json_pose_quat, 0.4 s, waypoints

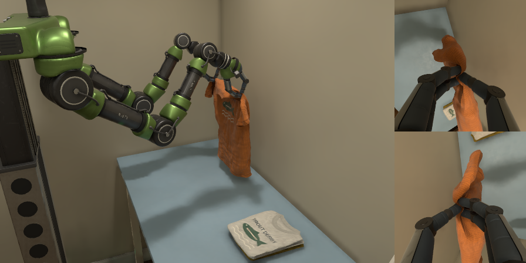R 739 -36 1269, 37 0 -93, -93 3 -37, 0, tips 0 -6 142, 12 6 144, -12 6 144. L 741 243 1269, 37 0 -93, 87 -35 35, 0, tips 0 6 142, 12 -6 145, -12 -7 145. Base. Camera 111 -1264 1693, 31 87 -39, 94 -35 -3
{"right": {"position": [0.739, -0.036, 1.269], "rotation": [0.135, -0.683, 0.706, -0.132], "gripper": 0.000, "thumb": [0.000, -0.006, 0.142], "index": [0.012, 0.006, 0.144], "middle": [-0.012, 0.006, 0.144]}, "left": {"position": [0.741, 0.243, 1.269], "rotation": [0.108, 0.807, 0.560, 0.154], "gripper": 0.000, "thumb": [0.000, 0.006, 0.142], "index": [0.012, -0.006, 0.145], "middle": [-0.012, -0.007, 0.145]}, "base": [0.000, 0.000, 0.000]}

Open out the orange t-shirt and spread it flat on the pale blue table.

{"right": {"position": [0.739, -0.034, 1.269], "rotation": [0.133, -0.683, 0.705, -0.134], "thumb": [0.000, 0.013, 0.131], "index": [0.012, -0.009, 0.137], "middle": [-0.012, -0.009, 0.137]}, "left": {"position": [0.741, 0.246, 1.269], "rotation": [0.108, 0.807, 0.560, 0.155], "thumb": [0.000, -0.014, 0.130], "index": [0.012, 0.011, 0.136], "middle": [-0.012, 0.010, 0.136]}, "base": [0.000, 0.000, 0.001]}
